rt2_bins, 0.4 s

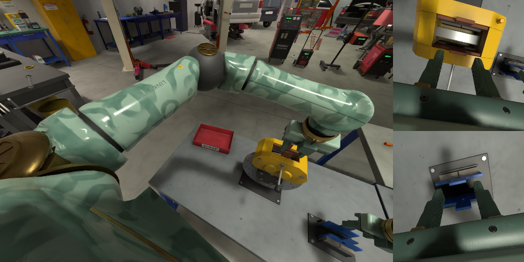R 504 -332 137, 25 3 -97, 13 -99 0, 45. L 510 -40 334, 26 3 -96, 14 -99 0, 44. Base. Camera 105 49 695, 56 43 -71, 61 -79 0

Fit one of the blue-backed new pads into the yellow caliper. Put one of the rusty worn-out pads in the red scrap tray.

0 136 130 107 129 127 129 153 134 129 107 128 129 126 154 128 128 128
